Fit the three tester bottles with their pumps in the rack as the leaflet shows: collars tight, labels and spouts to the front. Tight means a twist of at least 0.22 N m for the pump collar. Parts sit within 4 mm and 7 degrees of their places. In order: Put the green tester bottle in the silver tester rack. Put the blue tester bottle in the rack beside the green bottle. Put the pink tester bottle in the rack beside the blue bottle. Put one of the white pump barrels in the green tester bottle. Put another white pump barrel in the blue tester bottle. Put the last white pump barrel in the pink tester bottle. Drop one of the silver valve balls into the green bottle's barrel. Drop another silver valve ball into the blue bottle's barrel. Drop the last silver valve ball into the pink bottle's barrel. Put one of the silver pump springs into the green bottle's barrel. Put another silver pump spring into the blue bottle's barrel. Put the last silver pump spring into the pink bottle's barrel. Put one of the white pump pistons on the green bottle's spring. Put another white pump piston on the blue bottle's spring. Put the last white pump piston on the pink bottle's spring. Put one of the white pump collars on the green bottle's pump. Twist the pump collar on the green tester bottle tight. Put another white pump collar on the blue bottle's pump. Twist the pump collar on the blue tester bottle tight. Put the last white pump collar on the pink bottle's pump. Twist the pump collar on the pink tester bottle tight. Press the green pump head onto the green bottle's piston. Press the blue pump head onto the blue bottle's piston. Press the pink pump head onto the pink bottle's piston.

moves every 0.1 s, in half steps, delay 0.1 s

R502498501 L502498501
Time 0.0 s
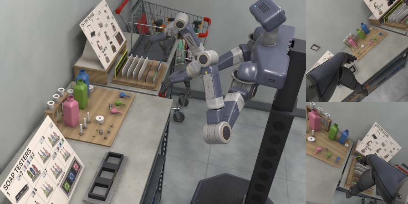C535 R520744721500600500406500535096t515488623i521606624m504606625r487607622l472604602e587757714 L543734616500600500594500465096t515512623i521394624m504394625r487393622l472396602e583743561

R502494501 L502492501
R502480501e500480500 L502480501e498482501
R504462501e500464500 L504464501e500466500
R504452501e498456501 L505452503e498456501
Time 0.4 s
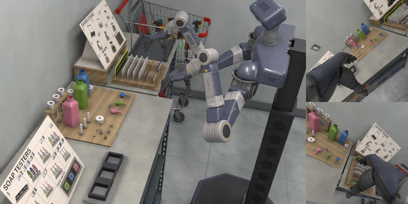C535 R520741721500600500406500535096t515488623i521606624m504606625r487607622l472604602e587755714 L543731616501600500594500465096t515512623i521394624m504394625r487393622l472396602e583741561

R504452501e498454501 L505450503e496454501
R502456501e500456500 L502456501e498458501
R502468501e504466499 L502468501e504470501
R502486501
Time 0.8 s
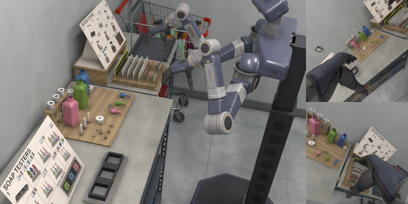C535 R520731721500600500406500535096t515488623i521606624m504606625r487607622l472604602e586745714 L543721616500600500594500465096t515512623i521394624m504394625r487393622l472396602e582731561

hold
L502498501
hold
hold
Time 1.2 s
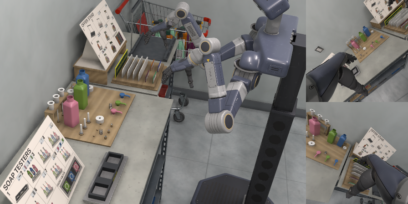C535 R520730721500600500406500535096t515488623i521606624m504606625r487607622l472604602e587743713 L543721616500600500594500465096t515512623i521394624m504394625r487393622l472396602e583730561

hold
B501500504
B503500512
B506500522
B508501532
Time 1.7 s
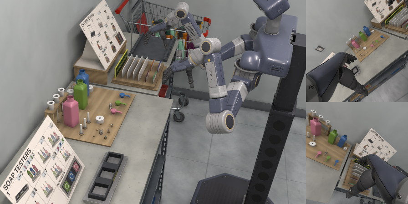C535 R519730719500600500406500534096t515488623i521606624m504606625r487607622l472604602e586743713 L544720614500600500594500466096t515512623i521394624m504394625r487393622l472396602e584729560

B510501540
B512501548
B514501555
B515501561
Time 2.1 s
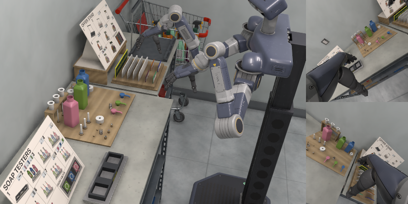C535 R509730703500600500402500522096t515488623i521606624m504606625r487607622l472604602e576743705 L546720602500600500598500478096t515512623i521394624m504394625r487393622l472396602e593730553

B516501567
B518502572
B519502575
B519502578
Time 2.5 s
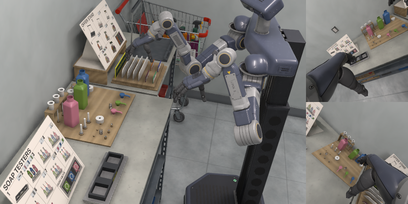C535 R498730674500600500400500502096t515488623i521606624m504606625r487607622l472604602e563743690 L555720583500600500600500498096t515512623i521394624m504394625r487393622l472396602e611730545

B519502579
B520502579
B520502578
B519502576
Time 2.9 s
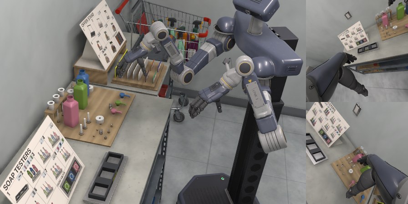C535 R493730637500600500403500478096t515488623i521606624m504606625r487607622l472604602e552743668 L570720563500600500597500523096t515512623i521394624m504394625r487393622l472396602e633730539

B518502572
B517502568
B515502563
B513501556
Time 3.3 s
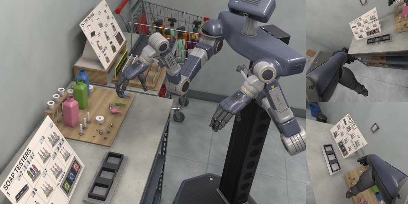C535 R495730603500600500410500456096t515488623i521606624m504606625r487607622l472604602e547743647 L587720548500600501590500544096t515512623i521394624m504394625r487393622l472396602e655730539

B512501548
B511501541
B508500533
B506500524
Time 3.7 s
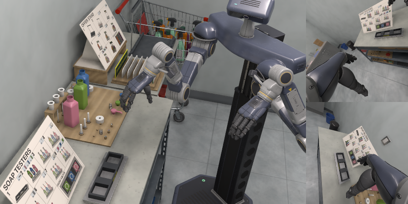C535 R502730581500600500418500443096t515488623i521606624m504606625r487607622l472604602e546743631 L602720540500600500582500557096t515512623i521394624m504394625r487393622l472396602e669729542

B503500514
R502498506
hold
hold
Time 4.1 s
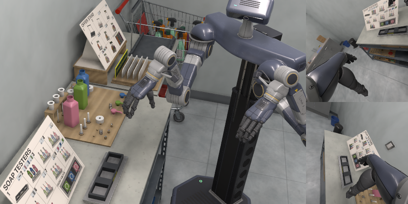C535 R505730574500600500421500439096t515488623i521606624m504606625r487607622l472604602e546743627 L606721538500600501579500561096t515512623i521394624m504394625r487393622l472396602e674729543

hold
hold
hold
hold
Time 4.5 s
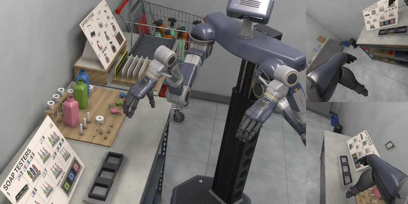C535 R505730574500600500421500439096t515488623i521606624m504606625r487607622l472604602e546743627 L606720538500600500579500561096t515512623i521394624m504394625r487393622l472396602e674729543

hold
hold
Rr500498500
Ri501500500m501500500r500475500l501490505
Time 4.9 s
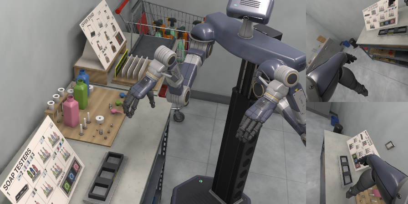C535 R505730574500600500421500439096t515488623i521606624m504606625r487607622l472604602e546743627 L606720539500600500579500561096t515512623i521394624m504394625r487393622l472396602e674729543

Ri502500500m502500500r501445484l504460505
Ri502500500r502442458l507438483
Rr502464447l506449456
Rr501489464l503477457
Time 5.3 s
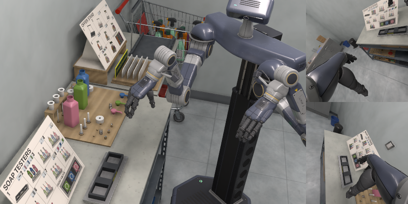C535 R505730574500600500421500439096t515488623i523605624m506606625r489544592l478548597e546743627 L606720538500600500579500561096t515512623i521394624m504394625r487393622l472396602e674729543

Rr501499486l500499477
Rr501500496l500501494
R498496507t500505501i500492501m500495500l500501496
R488486522500506500500t500512501i500485501m500488500
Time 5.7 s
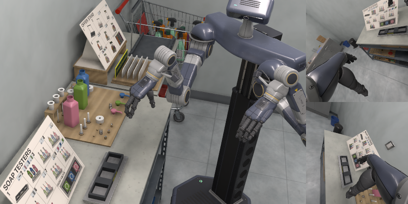C535 R505730574500600500421500439096t515488623i523605624m506606625r490541567l478539563e546743627 L606720538500600500579500561096t515512623i521394624m504394625r487393622l472396602e674729543

R473478541500512500500t500512501i501486500m500488500
R453484568500518500500t500513500i501489500m500488500
R439494591500526500500t500512500i500488500m500488500
R432504601500534500500t500513500i500489500m500488500e477514519
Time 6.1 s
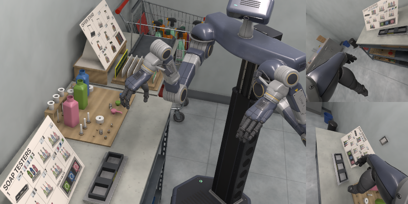C535 R497727585500600500414500448070t515504624i524587625m506591625r490541566l478539560e542742628 L606720538500600501579500561096t515512623i521394624m504394625r487393622l472396602e674729543

R430508602500538500500t500505500i500495500m500489500e486512515
R431512600500542500500t500504500i500497500m500495500e491510511
R433516599500546500500t500503500m500497500e502506501
R432518601502550499500t500504500e514496490
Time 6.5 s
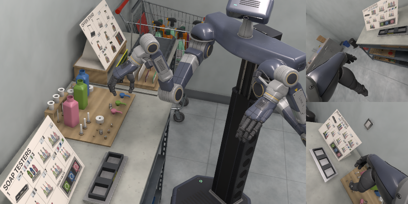C535 R481729607500600499403500476052t515512624i524579625m506579625r490541566l478539560e538745632 L606720539500600500579500561096t515512623i521394624m504394625r487393622l472396602e674729543

R432518601502552501500i500498500m500497500e516486483
R431522600502552501500t500510499i500494500m500494499r500500497l501500498e505486490
R431524600502552501500t500501500i500501500m501500500r499500500l501500500e481494508
R429524600501554502500i500502500e463500523
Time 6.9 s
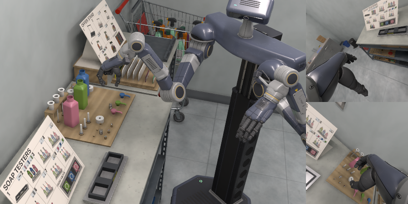C535 R466734629501600500401501515040t515520624i524574625m506575625r490541565l479539559e540743630 L606720538500600501579500561096t515512623i521394624m504394625r487393622l472396602e674730543

R430526602501554502500r500500501l500500501e457500530
R433528599500552500500m500501500
R433530599500550500500t500499500
R433530599502550501500
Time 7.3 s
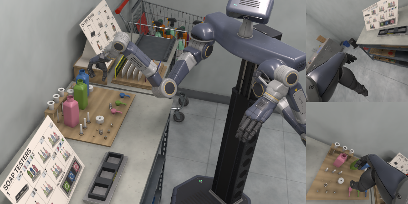C535 R451740650501600499416501553046t515517624i524577625m507578625r490540566l479539560e530742636 L606720539500600500579500561096t515512623i521394624m504394625r487393622l472396602e674730543

R433532597502548501500
R435536596501542502500
R437538596501538502500
R441540588501534502500
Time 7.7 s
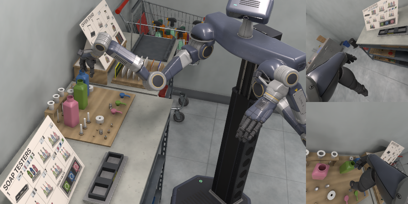C535 R435748672501600500439500579046t515516624i524578625m507578625r490540566l479539560e519740646 L606720538500600500579500561096t515512623i521394624m504394625r487393622l472396602e674730543

R448540578501528502500
R460540562499520502500
R471540544498512501500
R486536523500506500500
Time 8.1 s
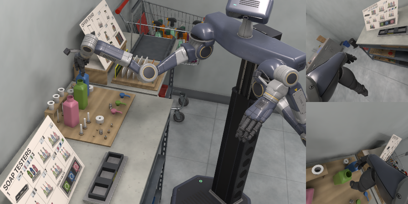C535 R425757687500600500456500590046t515516624i524578625m507578625r490540566l479539560e510736658 L606720539500600500579500561096t515512623i521394624m504394625r487393622l472396602e674730543

R498528507
R502514501
R502502501
hold
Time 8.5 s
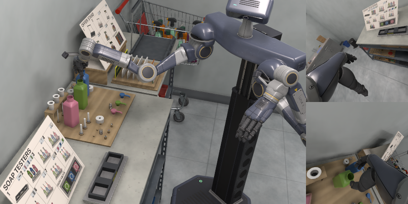C535 R423762689500600500457500590046t515516624i524578625m507578625r490540566l479539560e509738660 L606720539500600500579500561096t515512623i521394624m504394625r487393622l472396602e674730543

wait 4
R503498503
hold
hold
R502504501t500501500i500499500m500499500
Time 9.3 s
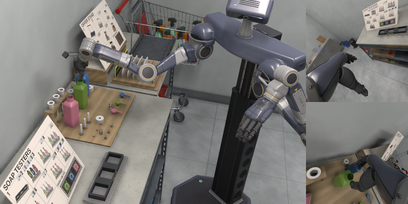C535 R423762689500600500457500590046t515516624i524578625m507578625r490540566l479539560e509738660 L606720539500600500579500561096t515512623i521394624m504394625r487393622l472396602e674730543

R502524501500502500500t500505500i500495500m500495500
R504546501
R505550503t500505500i500495500m500495500
R501538502499500502500t500504500i500495500m500495500
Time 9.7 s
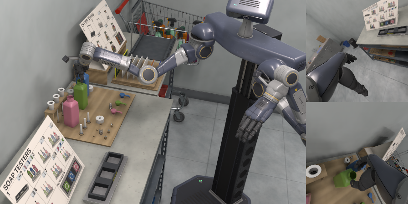C535 R424769689501600500458500591038t515520624i524573625m507573625r490540566l479539560e510741661 L606720539500600500579500561096t515512623i521394624m504394625r487393622l472396602e674730543

R501520502t500504500i500495500m500495500
R502506501t500504500i500495500m500495500
Rt500504500i500495500m500495500
Rt500499500i500499500m500495500
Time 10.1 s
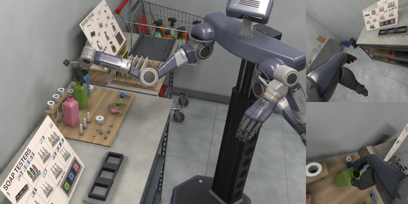C535 R424773689500600500458500591028t515524625i524568626m506567625r490540566l479539560e511744661 L606720539500600500579500561096t515512623i521394624m504394625r487393622l472396602e674730543

Rm500495500
Rt500507499i499497499m500499499l500500499
Rt501516496i499493498m500497498r500500497l500500497
Rt501515497
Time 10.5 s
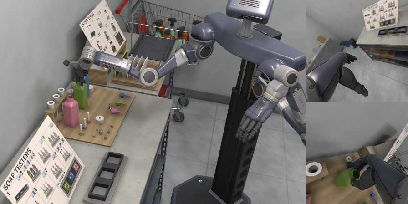C535 R424773689500600500458500591027t515524625i524566625m507565625r490540566l479539559e511744661 L606720539500600500579500561096t515512623i521394624m504394625r487393622l472396602e674730543

Rt501514497i499492498m499494498r500500497l501500497
Rt501514497r500500497l501501497
hold
Rr500500497l500500498
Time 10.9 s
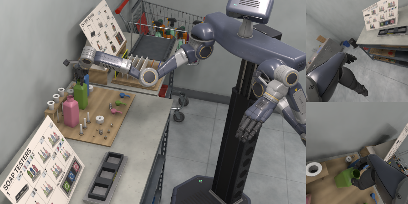C535 R424773689500600500458500591025t515525624i524566625m506565625r490540561l479540555e511744661 L606720539500600500579500561096t515512623i521394624m504394625r487393622l472396602e674730543

R502492501t502515496i499491498r500500497l500500498
R504466499500496500500
R506436492500488500500t502516496m500493498r500501498l500501498
R519424467500472500500m500493497l500501498
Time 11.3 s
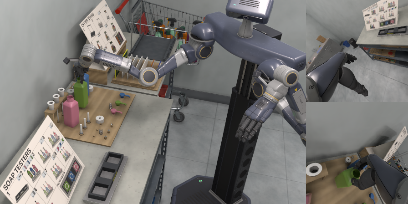C535 R424768689500600500455500590025t515526624i524566626m506565625r491540558l479540553e511743660 L606720539500600500579500561096t515512623i521394624m504394625r487393622l472396602e674730543

R534426438500456500500t502516496i499490497r499501498
R544442416500442500500t502518495r499501499l500501499
R547458405500432500500t502520495i498489497m500492497
R547472405502426499500t502520494r500502499e545520455
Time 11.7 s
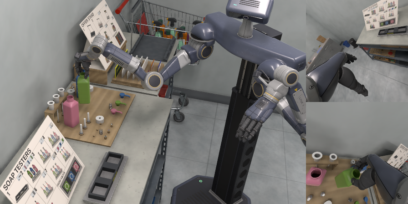C535 R431754673499600500426500567025t515526624i524566625m506564625r490542557l478541551e516744652 L606720539500600500579500561096t515512623i521394624m504394625r487393622l472396602e674730543

R547480411500424500500
R546486416500426500500
R542490417500426500500
R542494417499424498500
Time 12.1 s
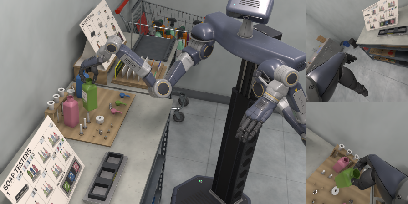C535 R442750653499600500401499516025t515526624i524566626m506564625r490543556l478542551e525748644 L606720539500600500579500561096t515512623i521394624m504394625r487393622l472396602e674730543

R542496417499424498500
R542500417500426500500
R544502416498426501500
R545506412498424499500e510492485
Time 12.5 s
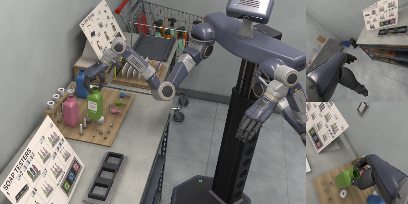C535 R451749633498600500409499459025t515526624i524566626m506564625r490543556l478542551e530750641 L606720538500600500579500561096t515512623i521394624m504394625r487393622l472396602e674730543

R546510407499426498500e509488483
R548516407499432498500e511494486
R546520409498438499500e513496488
R538524424498452501500
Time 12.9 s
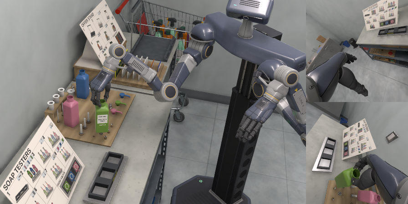C535 R461752612499600500444499417024t515526624i524566626m506564625r490543556l478542551e532748638 L606720538500600500579500561096t515512623i521394624m504394625r487393622l472396602e674730543

R529528442498468501500
R519530465499480498500
R512524484499488498500
R505514496498494501500
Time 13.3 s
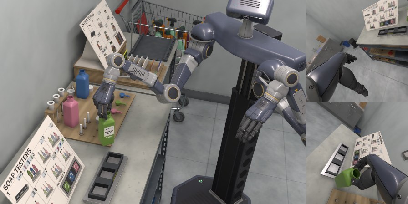C535 R467758600500600499464499407025t515526624i524566626m506564625r490543556l478542551e535749636 L606720538500600500579500561096t515512623i521394624m504394625r487393622l472396602e674730543

R501504502
hold
hold
hold
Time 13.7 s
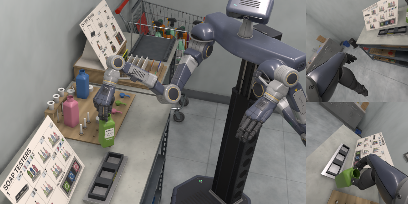C535 R467759600499600499466499406025t515526624i524566626m506564625r490543556l478542551e536750637 L606720538500600500579500561096t515512623i521394624m504394625r487393622l472396602e674730543

hold
R499498504
hold
Ri498488497
hold
R501500504
B501500500
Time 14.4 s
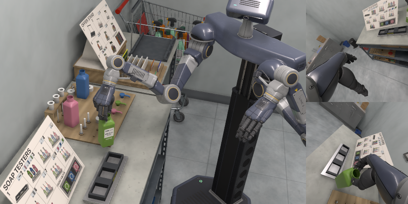C535 R467759600499600499466499406025t515526624i523566626m506564625r490543556l478542551e536750637 L606720538500600500579500561096t515512623i521394624m504394625r487393622l472396602e674730543

B507504500
B518510500
B530516500
B539521499
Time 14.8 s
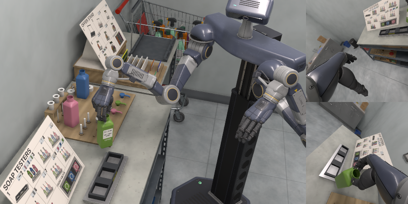C535 R465759596499600498466498406025t515526624i523566626m506564625r490543556l478542551e534750633 L604720535500600500579500561096t515512623i521394624m504394625r487393622l472396602e672730539

B545524499
B546524500
B543523500
B536519499
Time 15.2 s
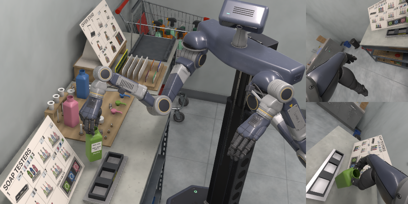C535 R455760573500600499466499406025t515526624i523566626m506564625r490543556l478542551e525750614 L594721512500600501579499561096t515512623i521394624m504394625r487393622l472396602e663730520

B526514500
Rt501519495i499487496 B513507500
hold
hold
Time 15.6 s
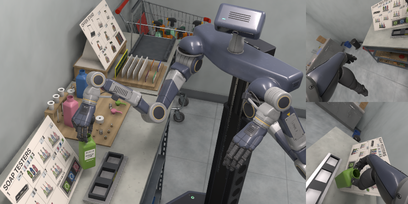C535 R451760564499600499465499406025t515526624i524566626m506564625r490543556l478542551e520751601 L589721502500600501579499561096t515512623i521394624m504394625r487393622l472396602e658729508

hold
hold
hold
hold
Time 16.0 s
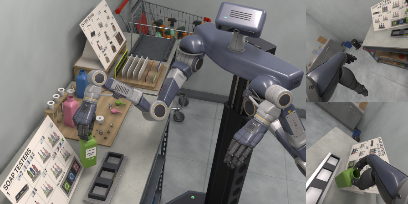C535 R451759566499600499465498406024t514526624i524566626m506564625r490543556l478542551e520750602 L590720504500600500579500561096t515512623i521394624m504394625r487393622l472396602e658730508

hold
hold
hold
hold
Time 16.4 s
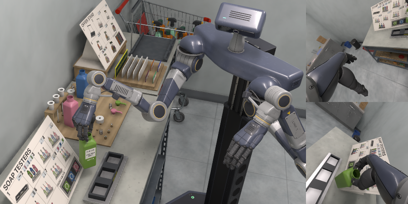C535 R451759565499600499465499406024t514526624i524566626m506564625r490543556l478542551e520750601 L590720503500600500579500561096t515512623i521394624m504394625r487393622l472396602e657730508

R509484483500488500500
R522470460500474500500
R534470438500454500500t503520494
R544478422500436500500
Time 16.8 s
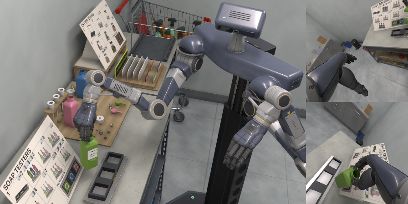C535 R454756559499600499479499402024t514526624i524566626m506564625r490543556l478542551e519747600 L590720503500600500579500561096t515512623i521394624m504394625r487393622l472396602e657730508

R545492420498432501500
R542506425498436499500
R534524438499448498500
R524536455498462501500
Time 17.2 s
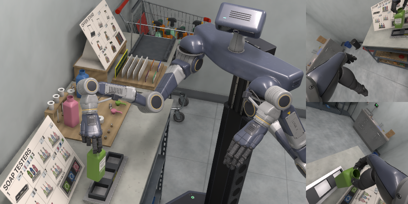C535 R464755541501600499528499404024t514526624i524566626m506564625r490543556l478542551e514736598 L590720503500600500579500561096t515512623i521394624m504394625r487393622l472396602e657730508

R514538477498476501500
R507530494
R503516503498498501500
hold
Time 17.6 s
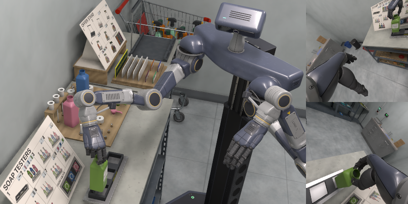C535 R466763536501600499542499409024t514526624i524566626m506564625r490543556l478542551e512733598 L590720503500600500579500561096t515512623i521394624m504394625r487393622l472396602e657730508

R501498504
hold
hold
Rt504520495
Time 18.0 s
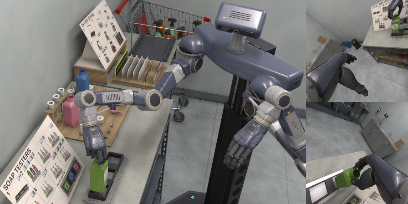C535 R466763536500600499542499409024t514526624i524566626m506564625r490543556l478542551e513734598 L590720503500600500579500561096t515512623i521394624m504394625r487393622l472396602e657730508

hold
hold
R501502504499500498500
R499504504501498498500
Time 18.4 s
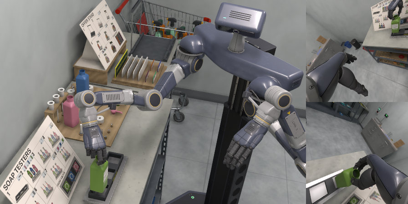C535 R466763536501600499542499409024t516525625i524566626m506564625r490543556l478542551e513734598 L590720503500600500579500561096t515512623i521394624m504394625r487393622l472396602e657730508

R499506502501498498500
R499508502501500498500
R501510504501500496500
R501510504
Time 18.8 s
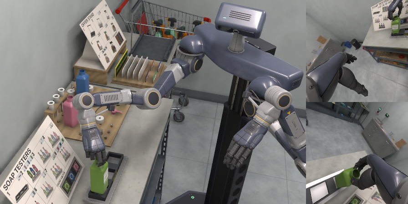C535 R466765536503600500543499410024t516525625i524566626m506564625r490543556l478542551e511733599 L590720503500600500579500561096t515512623i521394624m504394625r487393622l472396602e657730508

R503510503
R501510504t501520494i498487496m500494498
R501512504
R501516504
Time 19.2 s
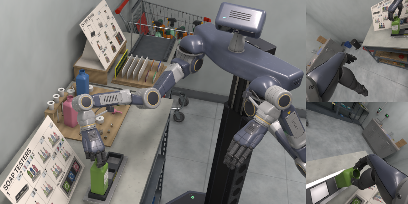C535 R466767536504600500543498410024t516525625i524565625m506564625r490543556l478542551e511733600 L590720503500600500579500561096t515512623i521394624m504394625r487393622l472396602e657730508

R501500502500500500500
hold
hold
hold
